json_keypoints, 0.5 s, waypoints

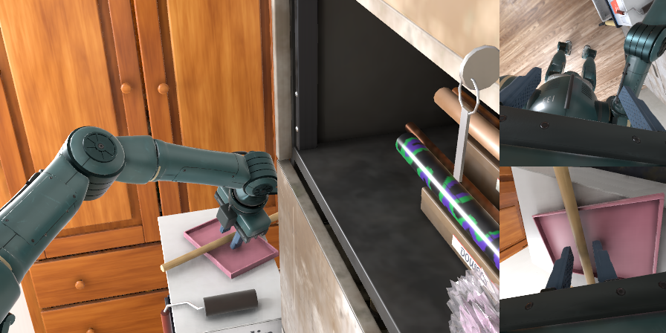R 640 -185 976, 18 44 -88, -31 -82 -48, 28. L 288 -12 1451, 0 0 -100, 0 -100 0, 110. Camera -195 -819 1732, 71 49 -50, 55 -83 -5
{"right": {"points": [618.8, -238.3, 1081.7, 647.4, -165.1, 987.8, 632.3, -204.8, 964.7]}, "left": {"points": [288.3, -12.3, 1570.9, 288.3, -77.4, 1450.9, 288.2, 52.6, 1450.9]}}

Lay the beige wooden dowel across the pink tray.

{"right": {"points": [611.4, -267.2, 1132.2, 641.0, -191.1, 1039.9, 623.6, -236.8, 1013.4]}}
